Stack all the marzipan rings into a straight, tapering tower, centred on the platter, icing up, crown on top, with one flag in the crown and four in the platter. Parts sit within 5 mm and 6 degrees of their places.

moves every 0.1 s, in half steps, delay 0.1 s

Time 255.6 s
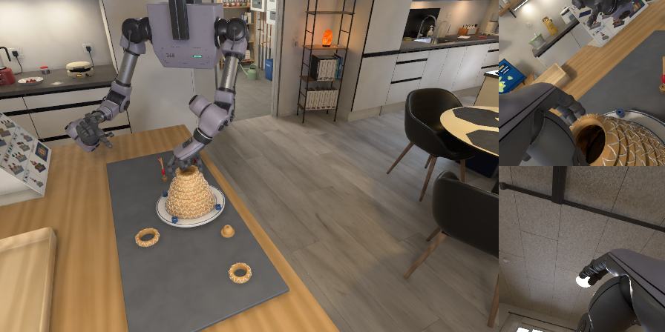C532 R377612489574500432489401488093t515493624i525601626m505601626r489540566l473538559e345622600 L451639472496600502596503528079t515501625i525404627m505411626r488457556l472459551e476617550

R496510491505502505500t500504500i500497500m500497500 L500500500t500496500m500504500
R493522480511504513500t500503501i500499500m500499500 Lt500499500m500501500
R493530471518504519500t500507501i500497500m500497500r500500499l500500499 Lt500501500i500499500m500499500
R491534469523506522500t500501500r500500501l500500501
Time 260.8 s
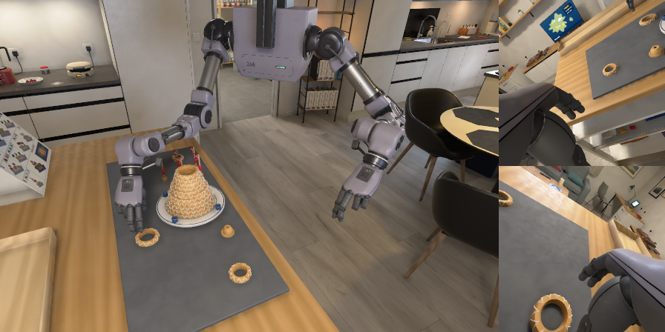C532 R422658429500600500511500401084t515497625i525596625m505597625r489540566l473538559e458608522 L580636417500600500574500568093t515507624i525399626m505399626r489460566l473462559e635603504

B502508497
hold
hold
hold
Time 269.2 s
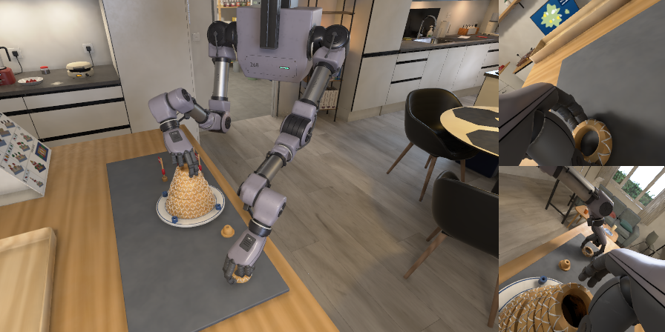C532 R452636472502600500559499419083t515497624i525596625m505596625r489541564l473538558e473625549 L500675395500600500570500572057t515491625i524419626m505420625r489460564l473462557e546605483

Lm500507499r500500497l500500498
Lt501489499r500500497l500500498
Lr500500497l500500498
R500498500 L500498500
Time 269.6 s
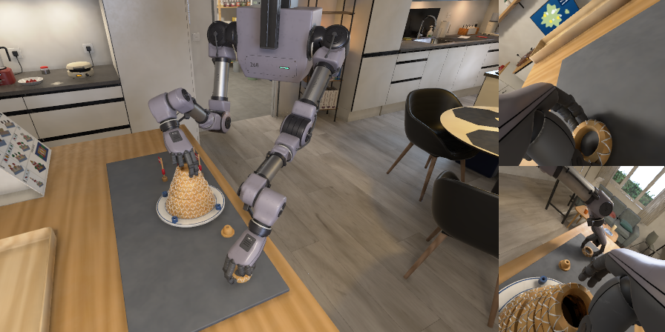C532 R452636472502600500559499419083t515498624i525596625m505596625r489540566l473537559e473625549 L500675395500600500570500572056t515491624i523421625m505421625r489460560l473462554e546605483

R500490500 L500492500m500505499r500499498l500499498
R500480500 L498484500
R500464500 L498470500
R493456502500502498500 L498456501500502500500r500499499l500499499
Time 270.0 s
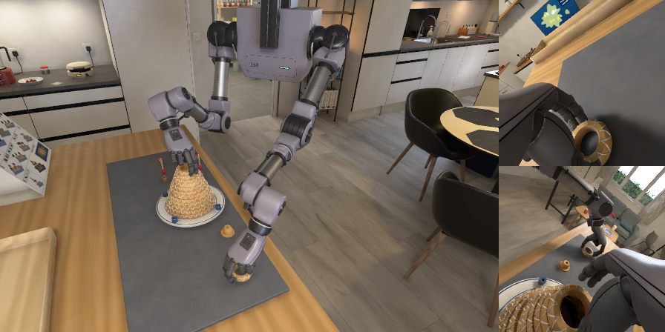C532 R452633472502600500559499419083t515498624i525596625m505596625r489540566l473537559e472625547 L500673395500600500570500572055t515491624i523421625m505421625r488459558l473461552e546606484

R459468515500508500500 L487436511500512500500
R418490532502518500500 L472418522500524500500
R391506543500528500500 L459408531500538500500r500499499l500499499
R379516547500536502500 L454404536502550500500
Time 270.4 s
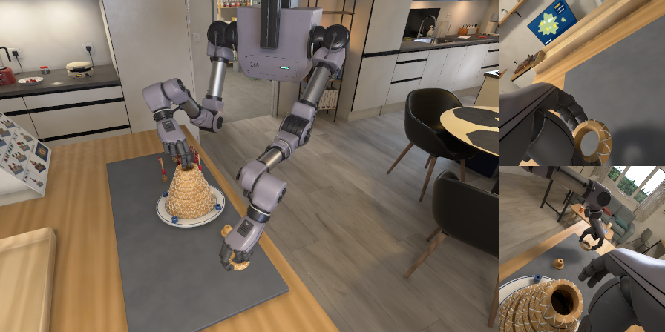C532 R441628476502600501551500414083t515498624i525596625m505596625r489540566l473537559e452624557 L497659398500600499578500563055t515491624i523421625m505421625r488458557l472461552e544607487

R379522547500542502500 L455408534502556500500
R378524546500546502500 L455408532500558500500
R379524547500542502500 L454410536502556500500
R384524546500538502500 L454410536502552500500
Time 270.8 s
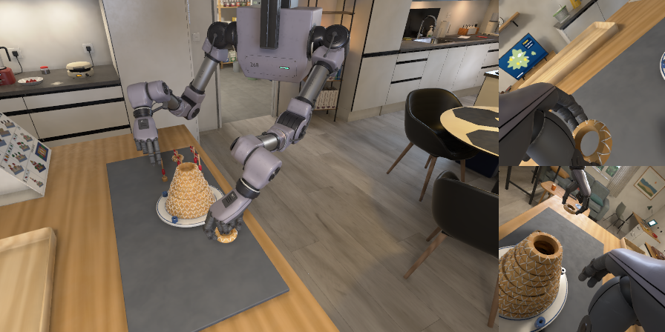C532 R416632486501600500523500403083t515498624i525596625m505596625r489540566l473537559e428614582 L487640405500600499596500529055t515491624i523421625m505421625r488457556l472460551e539600483

R400522537500530502500 L460420529502542500500
R425516529500520502500 L468438523502530500500
R459510515500510502500 L484464515502516500500
L495486505500506500500
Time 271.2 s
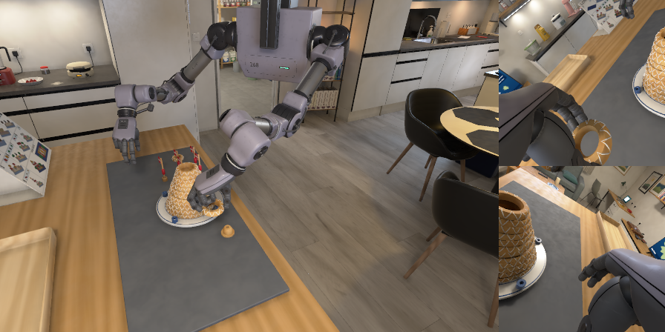C532 R397636493501600500505500400083t515498624i525596625m505596625r489540566l473537559e418603593 L480625411500600500600500502055t515491624i523421625m505421625r488457556l472460551e534594480

R500502500
hold
hold
hold
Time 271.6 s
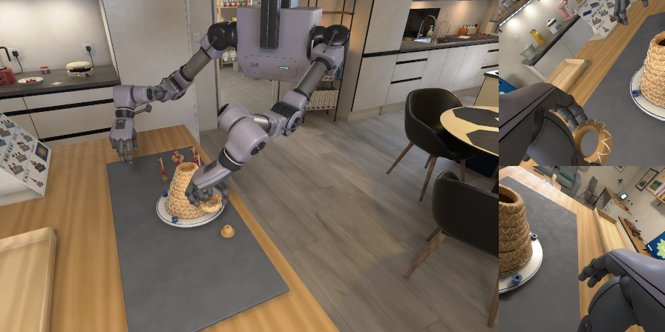C532 R396636494500600500504500400083t515498624i525596625m505596625r489540566l473537559e418603593 L479624411500600500600500501055t515491624i523421625m505421625r488457556l472460551e534593480

B497498497
B486495488
B472491474
B458488461
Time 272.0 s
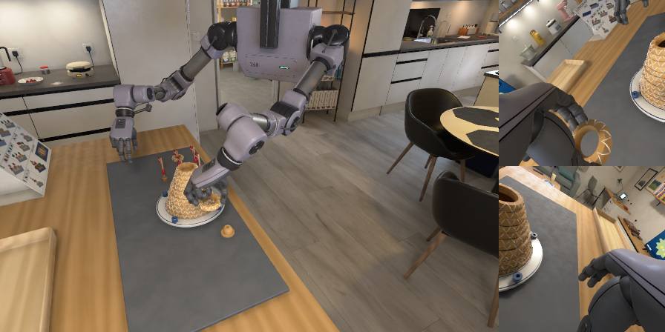C532 R395636499500600500502500400083t515498624i525596625m505596625r489540566l473537559e420603603 L476624415499600500600501499055t515491624i523421625m505421625r488457556l472460551e531593486

B448485453
B443484449
B444484449
B449485453
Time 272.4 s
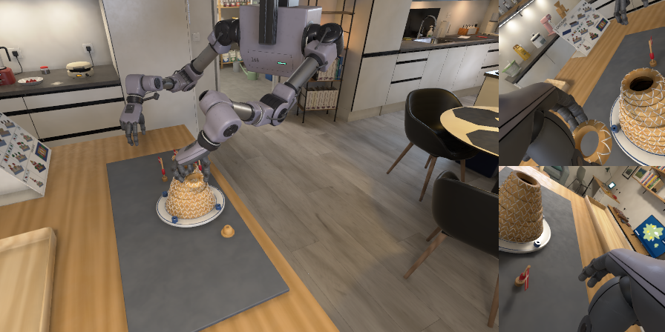C532 R390636543500600500488500401083t515498624i525596625m505596625r489540566l473537559e430603642 L460624448500600500599500485055t515491624i523421625m505421625r488457556l472460551e524593510

B457487461
B469491472
B484496485
hold
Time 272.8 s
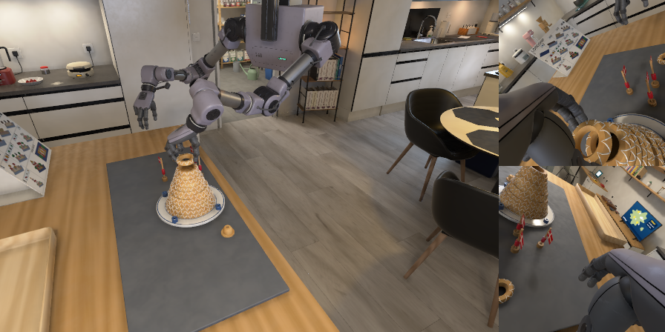C532 R391636575500600500478500402083t515498624i525596625m505596625r489540566l473537559e439603666 L451624474500600500597500475055t515491624i523421625m505421625r488457556l472460551e521593526

hold
hold
hold
hold
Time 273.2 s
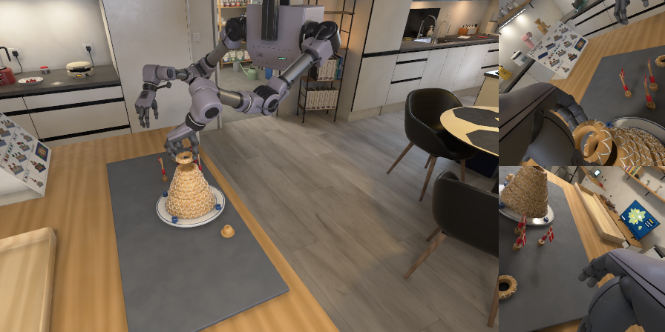C532 R391636574500600500478500402083t515498624i525596625m505596625r489540566l473537559e439603665 L450624473500600500597500475055t515491624i523421625m505421625r488457556l472460551e521593525

L500500500
hold
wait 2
L500512498
L500524498
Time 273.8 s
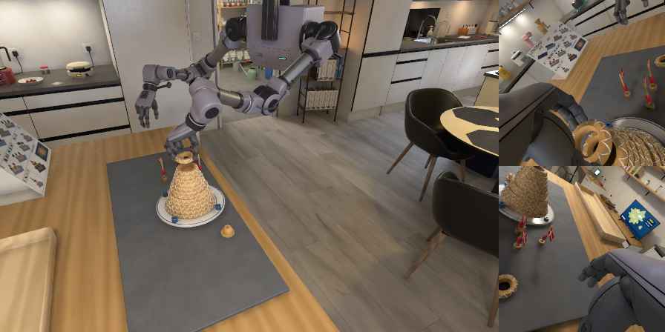C532 R391636574500600500478500402083t515498624i525596625m505596625r489540566l473537559e439603665 L450625473499600500597500475055t515491624i523421625m505421625r488457556l472460551e521594525

L500534498502498500500
L499532498
L500528498
L500520498
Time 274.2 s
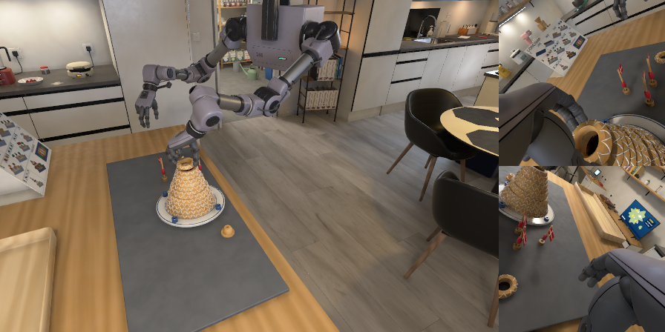C532 R391636574500600500478500402083t515498624i525596625m505596625r489540566l473537559e439603665 L450631472499600501597501476055t515491624i523421625m505421625r488457556l472460551e522595525

L502514500
L500504500
hold
hold
R504504499t500504500i500496500m500497500 Lt500494500i500503500m500503499
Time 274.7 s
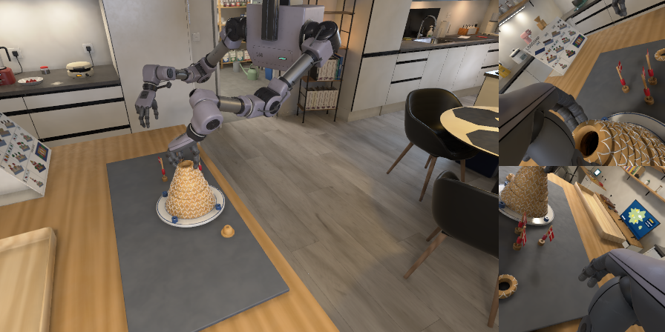C532 R391636574500600500478500402083t515498624i525596625m505596625r489540566l473537559e439603665 L450633472499600501597501476055t515491624i523421625m505421625r488457556l472460551e522595525

R507508496500498500500t500506500i500495500m500495500 Lt499500500i500500501m500501500
R512510495i500495500m500495500 Lt500501500i500499500m500499500
R512510495500498500500t500505500i500495500m500495500 L500500500
R514512495500496500500t500501500i500499500m500499500 Lt501500500i500499499m500499500
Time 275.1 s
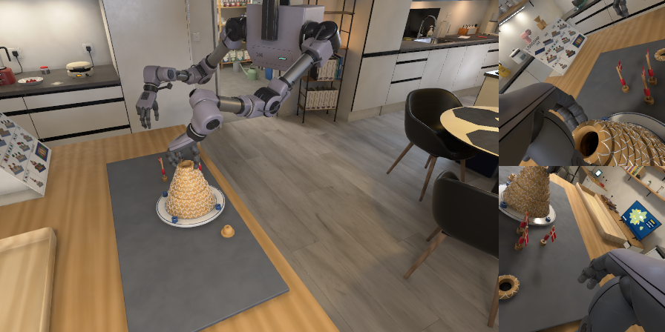C532 R393638573500600500479500402072t515503624i524590625m505591625r489540566l473537559e441605664 L450633472499600501597501476059t515493624i524420625m505420625r488457556l472460551e522595525

R514514493500496500500t500506500i500498500m500498500r500500499 Lt500501500i500499500m500499500
R515516491500496500500t500501500i500498500r500499500 Lt500504500i501494500m500494500
R516518492500496500500t500502500 Lt500508500i501491500m500488500r500502505l500501504
R519518490500494500500m500498500r500500501 Lt500505500m500491500r500501505l501503505
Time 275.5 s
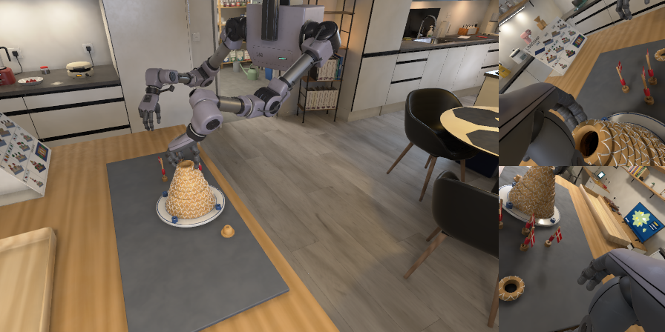C532 R396641572500600500482500402066t515507624i524587625m505589625r489540566l473537559e444609661 L450633472499600501597501476066t515496624i524415625m505416625r488457556l472460551e522595525

R521520491500492500500 L500498500t500501500r500501505l501502506
R521520489500492500500 L500490500t500498500r500501505l500501504
R521522489500492500500 L500480500t500498500r500501505l500500503
R521522489500492500500t500499500 L500466500l500500502
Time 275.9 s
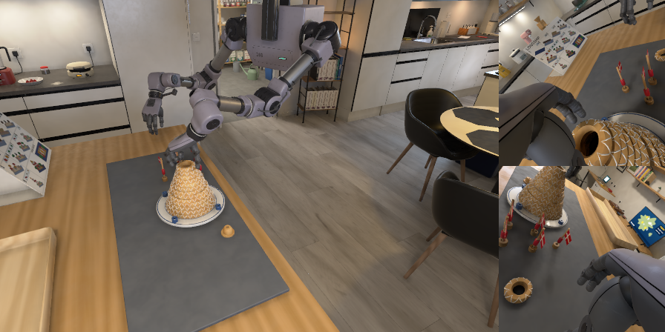C532 R400645570500600500487500401064t515507624i524587625m505587625r489540567l473537559e449614658 L450631472499600501597501476074t515499624i524410625m505409625r489460564l473462558e522595525

R521522489500492500500 L506458499t500499500
R521522491500492500500 L537468493500496500500
R523522489500492500500 L574486483500492500500
R525522490500492500500 L602504480500486498500
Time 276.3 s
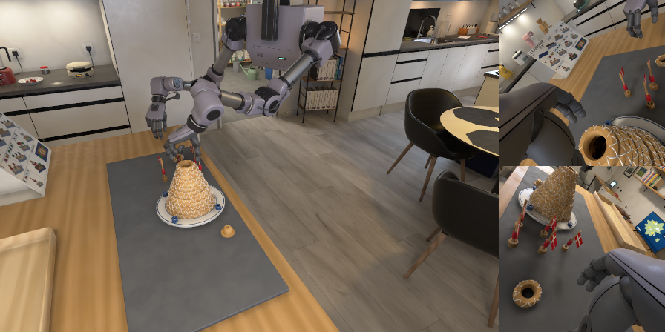C532 R405650568500600500493500400065t515507624i524587625m505587625r489540567l473537559e454618654 L455624471499600500597501478073t515498624i524410625m505409625r489460566l473462559e525598525

R523522489500492500500 L610510478500480498500
R521522489500492500500 L613512476502476500500
R521522489500492500500 L615514475502474500500
R521522489500492500500 L613516476500474498500
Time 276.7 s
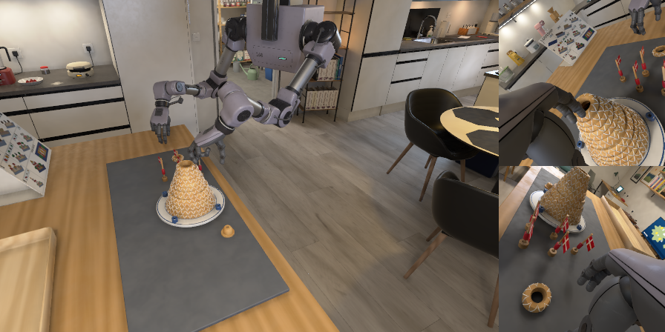C532 R410654565500600500499500400065t515507624i524587625m505587625r489540567l473537559e459621650 L478626466499600500600501493073t515498624i524410625m505409625r489460566l473462559e542611525

R521520489500492500500 L614516479500474498500
R521520489500492500500 L615516477500472498500
R521520489500492500500 L615516475500472498500
R519518490500494500500 L613516476500472500500
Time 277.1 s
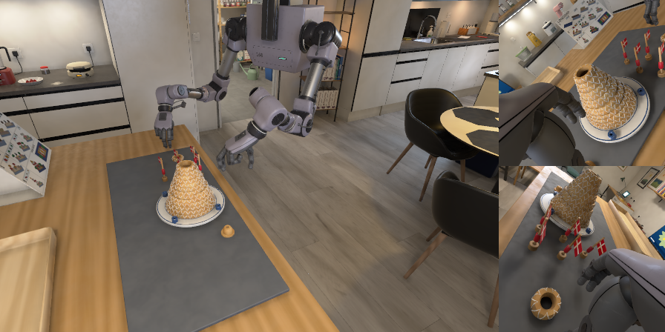C532 R414659563500600500505500400065t515507624i524587625m505587625r489540567l473537559e463624647 L502629461500600500599500513073t515498624i524410625m505409625r489460566l473462559e565619523

R516516492500496500500 L610516478500472500500
R516516494500496500500 L613518476500474498500
R514514493500496500500 L613518476500474498500
R512512493500496500500 L609516477500478500500
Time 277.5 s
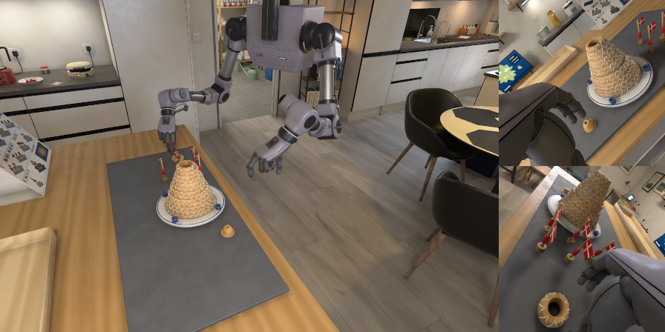C532 R417662561500600500508500400065t515507624i524587625m505587625r489540567l473537559e467625644 L526633456500600500595500532073t515498624i524410625m505409625r489460566l473462559e596618521

R510512494 L606516479500480500500
R509510496 L587514480500486500500
R509508496500498500500 L567512486500488500500
L537506491
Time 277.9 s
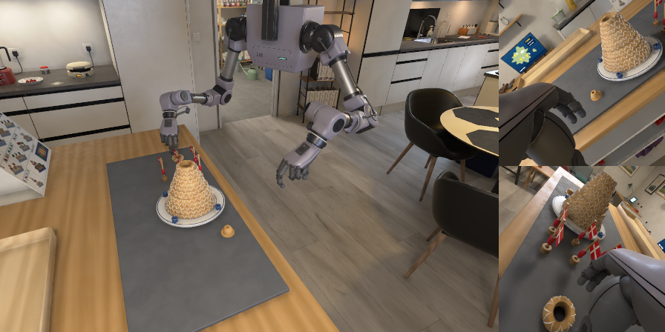C532 R420664560500600500510500400065t515507624i524587625m505587625r489540567l473537559e469626643 L546636452500600500590500544073t515498624i524410625m505409625r489460566l473462559e623605520

R500502500 L513502497
hold
hold
R502514500
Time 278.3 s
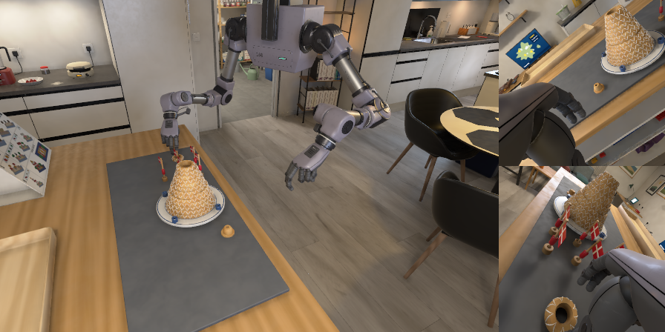C532 R420665560500600500510500401065t515507624i524587625m505587625r489540567l473537559e469626642 L549636451500600500589500545073t515498624i524410625m505409625r489460566l473462559e625603520

R500528500
R500538498
R500540498
R502534500
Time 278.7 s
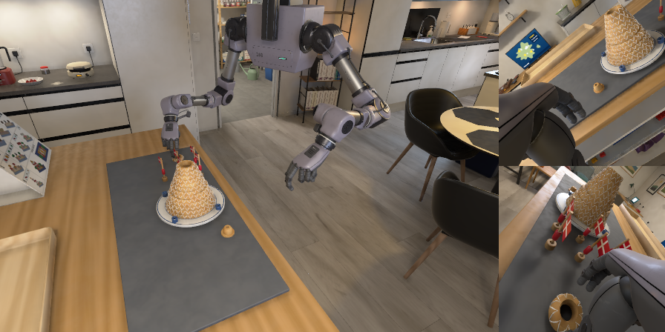C532 R420671560500600500511500401065t515507624i524587625m505587625r489540567l473537559e471627641 L549636451500600500589500545073t515498624i524410625m505409625r489460566l473462559e625603520

R500526500
R500514500
hold
hold
